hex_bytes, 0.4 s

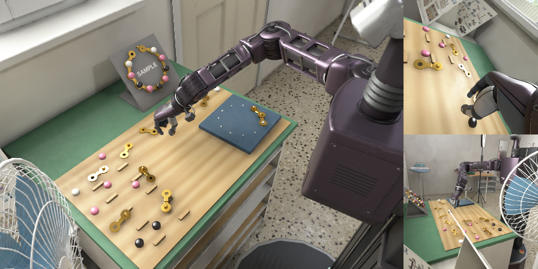R -116 722 720, 0 100 0, -99 0 10, 9, tips 12 24 104, 13 54 106, 5 37 62, -8 34 55, -18 33 50. Base. Camera 793, 0 71 70, 100 0 0

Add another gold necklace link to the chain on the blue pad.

8B2C078378087FEB39E2D800800800800800800800800800800800800800800800800800800
